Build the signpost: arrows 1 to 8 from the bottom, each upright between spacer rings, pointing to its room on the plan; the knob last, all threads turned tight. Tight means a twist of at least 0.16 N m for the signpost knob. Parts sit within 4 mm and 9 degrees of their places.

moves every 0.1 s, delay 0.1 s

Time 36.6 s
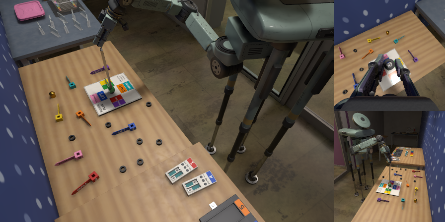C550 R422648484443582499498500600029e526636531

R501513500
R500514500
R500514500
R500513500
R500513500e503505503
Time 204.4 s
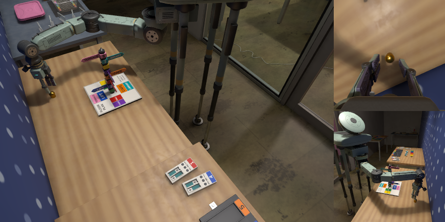C550 R338719479501600500499500400050e397658546

R498503499500499501500
R500501499
hold
hold
hold
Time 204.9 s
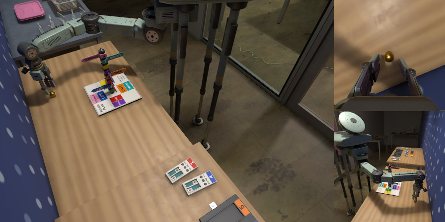C550 R336720478500600500501500400050e397659545

R501504500
R501508500
R501514500
R501517500
R501519500
R500518500500500500473
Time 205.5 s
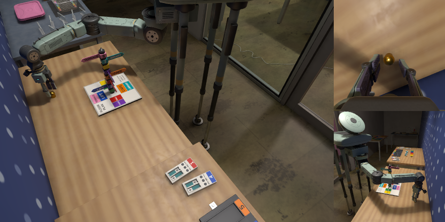C550 R337725478500600500501500400050e397662545

R500512500
R500505500
hold
hold
hold
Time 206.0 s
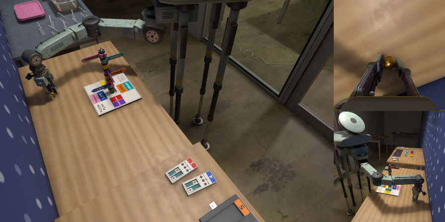C550 R337731478500600500501500400030e397665545

hold
hold
R500500500500500500490
R500499500
R500495500
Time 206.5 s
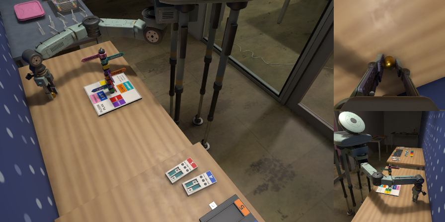C550 R337731478500600500501500400030e397665545

R501489500
R504482501500498500500
R509477501500497500500
R518473503500494500500
R527470506500492500500e505483522
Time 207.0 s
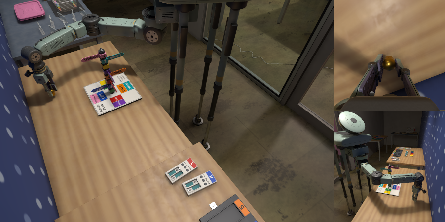C550 R338724478500600500504500400030e397662547

R534466509499489500500e507480527
R539462512500486499500e510480530
R542463514500484499500e511482529
R543461515500483499500e513481529
R542462517500484499500e514483528
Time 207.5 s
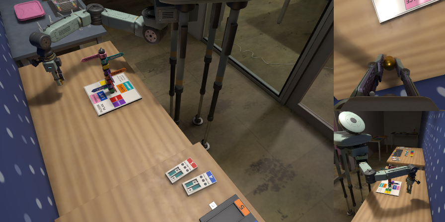C550 R356707483499600500524500403030e402653561

R542462518500483499500e515484527
R542462519500483499500e516483526
R541463519501483499500e516481522
R541462519501483499500e521471523
R542461519500482499500e523470522
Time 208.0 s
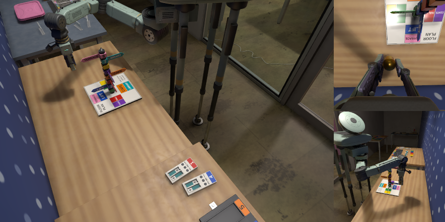C550 R377688492499600500551500414030e410644575

R541461518500483499500e521478520
R541461516500484499500e518485516
R542460513500485499500e515486512
R543460510500486499500e513485508
R541461503501489499500e509482501
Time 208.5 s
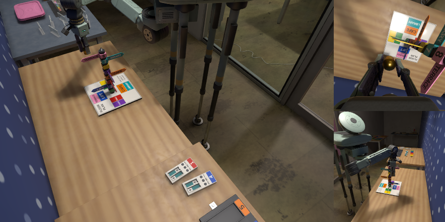C550 R401667500499600499575501434030e422632585

R539462496501492499500e506479494
R537464486500497499500e501476485
R532469478500502499500e495477478
R524478474500506498500e494478475
R518485473500507499500e497479477
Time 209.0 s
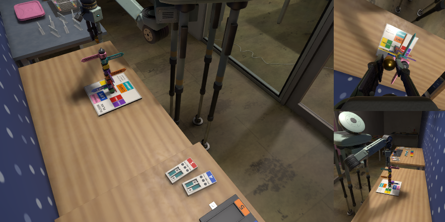C550 R417651496499600500580501440030e423623580

R511493479499506499500e500484484
R507497486499504500500
R503500493499503500500
R501500497
R500500499
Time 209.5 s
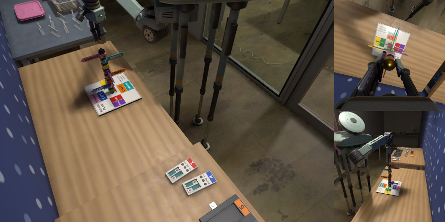C550 R423647487500600500574500432030e422615573

hold
R501500500
hold
hold
hold
R498502497
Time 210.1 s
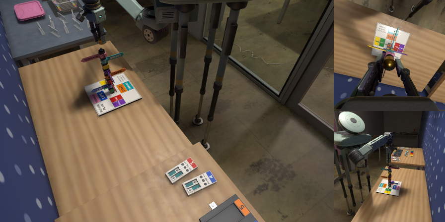C550 R423647487500600500574500432030e422616573

R496505494
R496509493
R497512495
R498512498
R499510499e500502502
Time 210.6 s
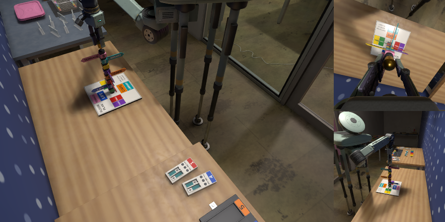C550 R422652484500600500574500432030e420617571

R500507500
R501504500
R500502500
hold
hold
R501501500500523500500e497504499
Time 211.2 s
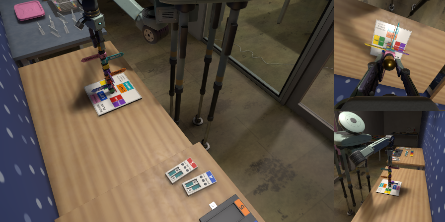C550 R421654484500600500574500432030e420617572

R501501500500546500500e498502499
R501501500500558499500e500500500
R501501500500560500500e499501500
R501501500500559500500e497503499
R501501500500559499500e499501500
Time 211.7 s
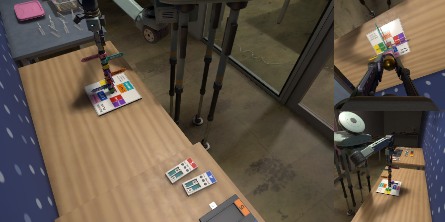C550 R421654484499600500500500400030e420618571

R501501500500559499500e500500500
R501501500500559500500e498503499
R501501500500559500500e501500500
R501501500500559500500e501499501
R501501500500560500500e500500500
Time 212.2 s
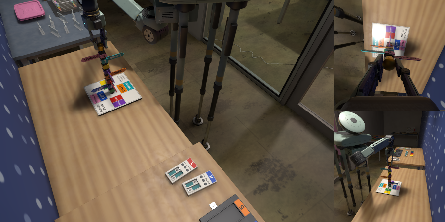C550 R421654484500600500414500449030e419618571

R501501500500559500500e499501500
R501501500500559500500e501500501
R501501500500560500500e500500501
R501501500500559500500e501499501
R501501500500559500500e500500501
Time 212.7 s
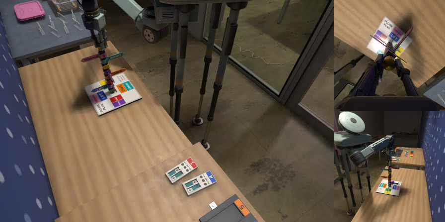C550 R421654484500600500412500547030e420618571

R501501500500560500500e498503500
R501501500500560500500e501500501
R501501500500559500500e502499501
R501501500500559500500e500501500
R501501500500559500500e499501500
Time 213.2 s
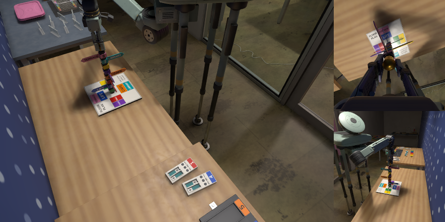C550 R421654485500600500497500600030e420618571

R501501500500558500500e500499501
R501501500500560500500e500500500
R501501500500556500500e507492503
R501501500500536500500
hold
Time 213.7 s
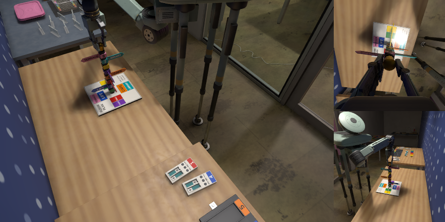C550 R422654484500600500581500558030e421617572

hold
hold
R500501500500500500510
hold
hold
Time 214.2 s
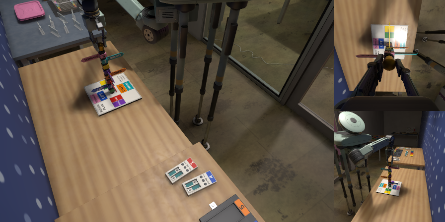C550 R422655484500600500585500552037e422615572

R500500500
R500500500500488500500
R500499500500466500500
R500499500500450500500
R499500500500445500500
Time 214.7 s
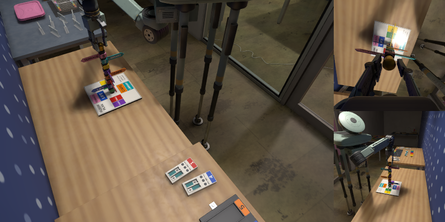C550 R422654484500600500558500581040e416622570

R500501500500444500500e486519491
R500500500500444500500e497504497
R500500500500444500500e502497500
R500500500500443500500e499501499
R500501500500444500500e500500500
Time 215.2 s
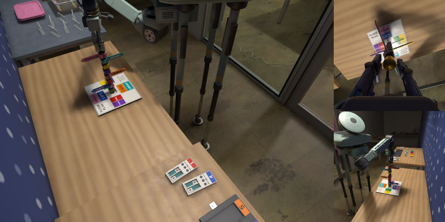C550 R421655484500600500464500593040e412627568

R500500500500444500500e499501499
R500500500500444501500e500499500
R500500500500443500500e501498500
R500500500500443500500e501498501
R500500500500444500500e499502499
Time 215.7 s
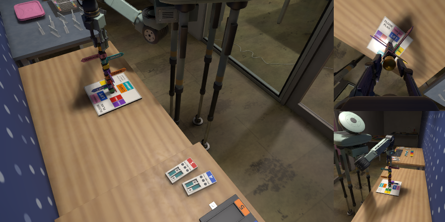C550 R421655484500600500405500531040e412627568

R500500500500443500500e500500500
R500500500500444500500e499501499
R500499500500444500500e500499500
R500500500500443500500e501499501
R500500500500444500500e501499501
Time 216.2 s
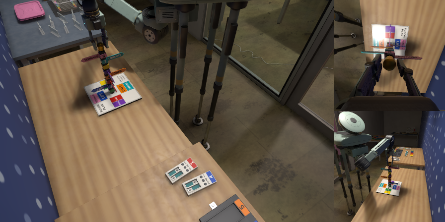C550 R421654484500600500423500436040e412627568

R500500500500445500500e499502499
R500500499499444500500e500500500
R500500500500444500500e499501500
R500500500500444500500e500499500
R500500500500444500500e501499501
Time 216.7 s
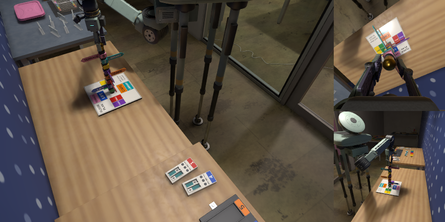C550 R421654484500600500511500401040e412627568

R500500500500443500500e501499501
R501500500500444500500e502498502
R500500500500456500500e501499501
R500500500500477500500
hold
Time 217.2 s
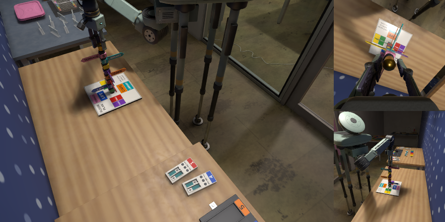C550 R422654484500600500584500445040e413627568

R500500500500499500500
R500500500500500500483
hold
hold
hold
